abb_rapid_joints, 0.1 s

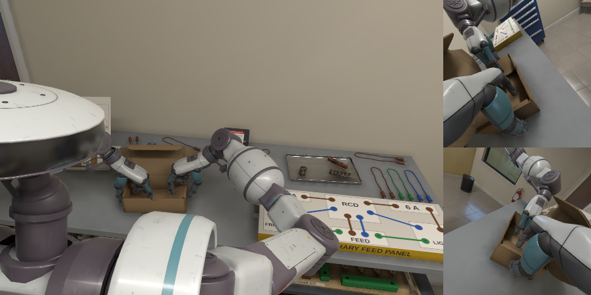R joints 77 32 -53 82 99 -75 -61, 736 -40 915, -2 19 -98, -12 97 19, 22, tips 22 29 153, 22 89 154, 9 54 86. L joints 91 46 -80 95 96 -58 -40, 704 126 885, 0 6 -100, -15 99 6, 49, tips 21 -11 153, 22 -106 154, 9 -54 93. Torso joints 481. Base. Camera -223 -279 1711, 85 9 -53, 12 -99 3
T_ROB_R: MoveAbsJ [76.7,31.6,-53.4,82.3,98.8,-74.5,-61.4], vmax, fine, tool0;
T_ROB_R: g_MoveTo 21.8;
T_ROB_R: Set_thumb [21.7,29.1,152.7];
T_ROB_R: Set_index [22.2,88.6,154.0];
T_ROB_R: Set_middle [8.8,53.9,86.4];
T_ROB_L: MoveAbsJ [90.7,46.4,-80.0,94.9,95.5,-57.7,-40.5], vmax, fine, tool0;
T_ROB_L: g_MoveTo 48.6;
T_ROB_L: Set_thumb [21.2,-10.8,153.4];
T_ROB_L: Set_index [21.7,-105.7,154.3];
T_ROB_L: Set_middle [8.6,-53.9,92.8];
Set_torso [481.4];
Set_base [0.0,0.0,0.0];

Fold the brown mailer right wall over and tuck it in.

T_ROB_R: MoveAbsJ [79.6,30.6,-57.0,82.6,93.5,-76.4,-57.3], vmax, fine, tool0;
T_ROB_R: g_MoveTo 4.3;
T_ROB_R: Set_thumb [21.7,33.7,151.8];
T_ROB_R: Set_index [22.2,85.5,154.0];
T_ROB_R: Set_middle [8.8,54.0,86.7];
T_ROB_L: MoveAbsJ [91.0,45.3,-81.4,94.1,93.7,-58.7,-39.4], vmax, fine, tool0;
T_ROB_L: g_MoveTo 53.9;
T_ROB_L: Set_thumb [21.3,-10.9,153.3];
T_ROB_L: Set_index [22.2,-116.4,153.9];
T_ROB_L: Set_middle [8.6,-53.8,92.8];
Set_torso [480.5];
Set_base [0.0,-0.1,0.0];
